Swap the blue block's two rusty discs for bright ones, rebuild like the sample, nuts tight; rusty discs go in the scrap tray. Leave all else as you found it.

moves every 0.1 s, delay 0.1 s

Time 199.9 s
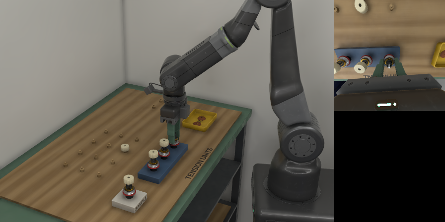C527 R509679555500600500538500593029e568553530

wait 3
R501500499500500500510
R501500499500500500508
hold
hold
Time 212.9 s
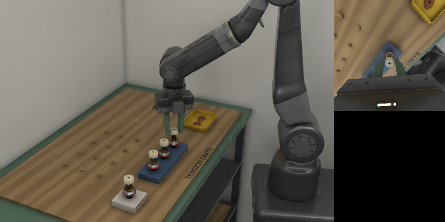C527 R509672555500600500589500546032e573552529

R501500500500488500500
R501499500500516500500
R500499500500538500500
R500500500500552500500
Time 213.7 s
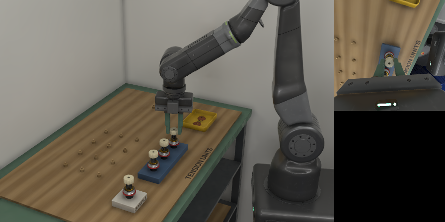C527 R509672555500600500594500466025e573552529

R500500500500559500500
R500500500500559500500
R500500500500559500500
R500500500500559500500
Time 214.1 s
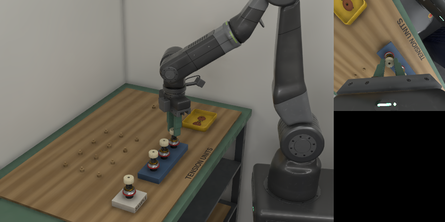C527 R509672555500600500532500405025e573552529

R500500500500559500500
R500500500500558499500
R500500500500558499500
R500500500500559500500
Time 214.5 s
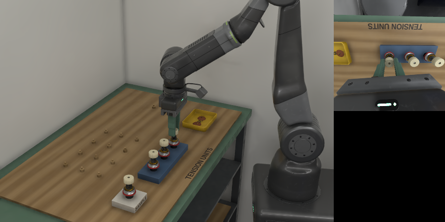C527 R509672555500600500456500410025e573552529

R500500500500559500500
R500500500500559500500
R500500500500559500500
R500500500500559500500
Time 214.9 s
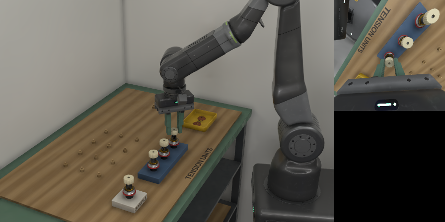C527 R509673555500600500401500489025e573552529

R500500500500559500500
R500500500500559499500
R500500500500559499500
R500500500500558500500
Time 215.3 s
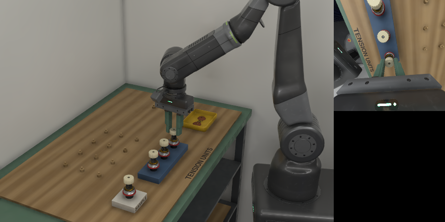C527 R509673555500600500422500563025e573552529

R500500500500551500500
R500500500500541500500
R500500500500523500500
R500500500500508500500
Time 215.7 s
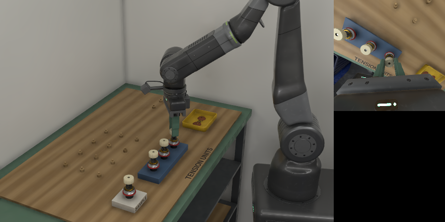C527 R509673555500600500491500600025e573552529

hold
hold
R500500500500488500510
R500500500500475500507
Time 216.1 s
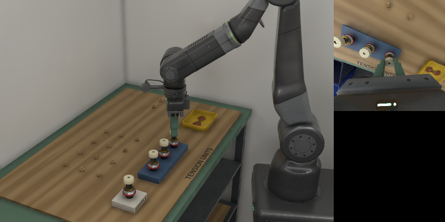C527 R509673555500600500494500600025e573552529

R500500500500460500500
R500500500500448500500
R500500500500443500500
R500500500500441500500
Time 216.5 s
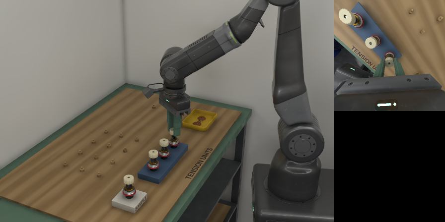C527 R509673555500600500433500574025e573552529

R500500500500441500500
R501499500500441500500
R501499500500441500500
R501500500500441500500
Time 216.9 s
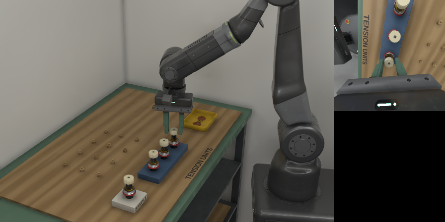C527 R509673555500600500400500505032e573552529

R501500500500441500500
R501500500500441500500
R501499500500441500500
R500499499500441500500
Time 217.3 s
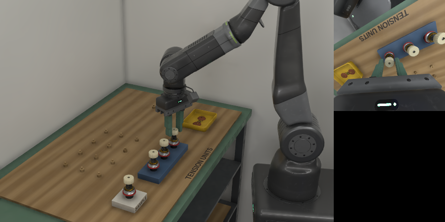C527 R509673555500600500443500418032e573552529

R500500499500442500500
R501500500500442500500
R501500500500441500500
R501499500500441500500
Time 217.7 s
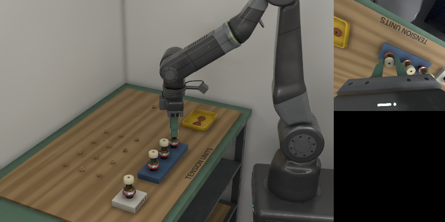C527 R509673555500600500517500401032e573552529

R500500500500441500500
R500500500500441500500
R501500500500441500500
R501499500500441500500
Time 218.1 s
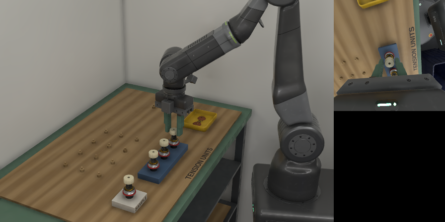C527 R509673555500600500588500452032e573552529

R500499500500441501500
R500500500500443501500
R501500500500450500500
R501499500500461500481
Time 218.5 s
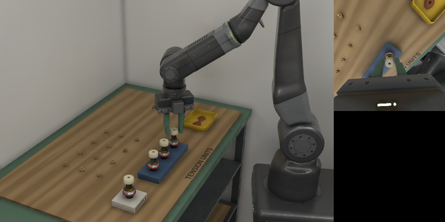C527 R509673555500600500589500546032e573552529

R500499499500487500500
R501500499500515500500
R501500500500538500500
R501500500500553500500
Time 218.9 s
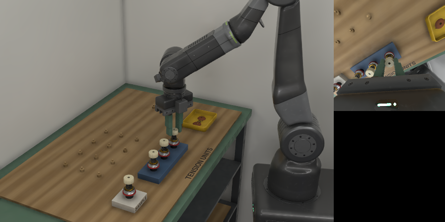C527 R509672555500600500582500557025e573552529

R501500500500558500500
R500500500500559500500
R500500500500559500500
R500500500500559500500
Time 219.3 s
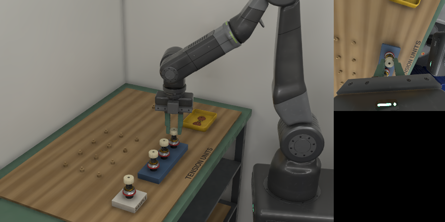C527 R509672555500600500597500476025e573552529

R500500500500559500500
R500500500500559500500
R500500500500559500500
R500500500500559500500
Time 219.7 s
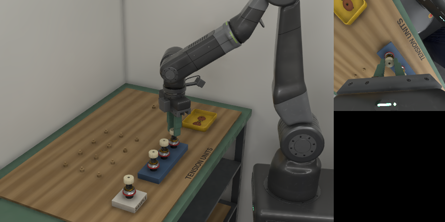C527 R509673555500600500542500409025e573552529

R500500500500559500500
R500500500500559500500
R500500500500559500500
R500500500500559500500
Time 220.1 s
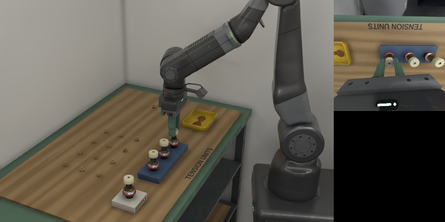C527 R509673555500600500446500416025e573552529

R500500500500559500500
R500500500500559500500
R500500500500558500500
R500500500500558500500
